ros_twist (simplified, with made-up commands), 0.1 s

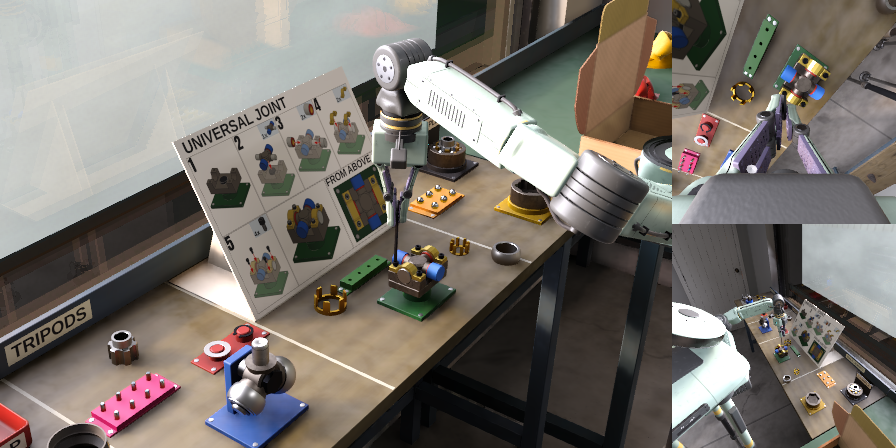R 660 74 173, 0 0 -100, -99 -10 0, 4. Base. Camera 498 1368 876, 17 -86 -49, -98 -20 0

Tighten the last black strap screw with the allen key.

twist: {linear: {x: 0.009, y: 0.005, z: -0.003}, angular: {x: 0.00, y: 0.00, z: 1.99}}
gripper: {position: 0.000}
cmd_vel: {linear: {x: 0.000, y: 0.000}, angular: {z: 0.00}}
